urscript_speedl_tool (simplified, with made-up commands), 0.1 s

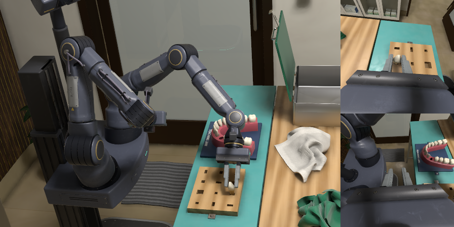R -173 977 1538, 12 64 76, 99 0 -16, 24. L 67 1133 1349, -18 64 -74, -97 0 23, 23. Base. Camera 1195, -6 52 85, 99 12 0

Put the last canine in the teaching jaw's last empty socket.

right: speedl(in_tool([0.000, 0.000, 0.000, 0.00, 0.00, 0.00]), a=5)
right: rq_move(198)
left: speedl(in_tool([0.099, 0.007, -0.119, 0.20, 0.00, -0.18]), a=5)
left: rq_move(211)
set_base([0.000, 0.000, 0.00])
